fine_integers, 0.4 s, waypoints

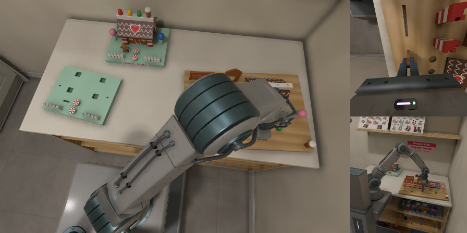R 378 -419 86, 0 0 -100, 100 8 0, 7. Base. Camera 144 -149 797, 34 5 -94, 13 -99 0
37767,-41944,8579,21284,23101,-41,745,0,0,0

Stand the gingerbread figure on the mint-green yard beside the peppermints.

38710,-27022,11072,21694,22727,2,0,3,1,4
